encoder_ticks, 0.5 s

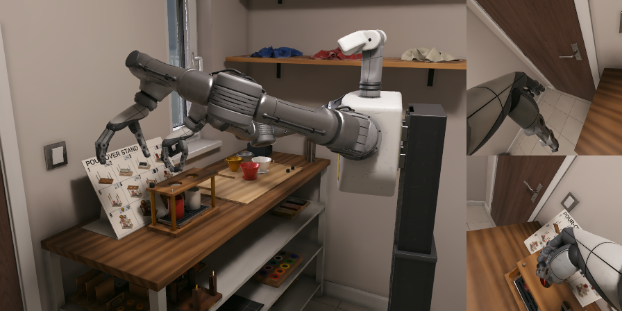R joints 71 14 -52 94 38 -95 59, 672 116 1107, -1 -1 -100, 96 29 -2, 9, tips 16 37 134, 26 62 135, 6 63 136, -12 46 60. L joints 97 78 -81 86 -107 87 -107, 676 411 1229, 0 0 -100, -71 -71 0, 104, tips 9 10 133, 25 -112 135, 7 -113 135, -11 -113 131. Torso joints 782. Base. Camera -7 1433 1564, 32 -91 -27, -94 -33 -1
2858,2206,1461,3118,2478,969,2724,9,16,37,134,26,62,135,6,63,136,-12,46,60,3156,2930,1132,3024,827,3039,828,104,9,10,133,25,-112,135,7,-113,135,-11,-113,131,782,0,0,2048

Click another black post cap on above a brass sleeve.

2865,2171,1432,3062,2457,1015,2730,0,15,47,130,25,56,133,6,57,133,-12,46,60,3155,2930,1132,3025,827,3038,829,104,9,10,133,25,-112,135,7,-113,135,-11,-113,131,783,0,0,2048
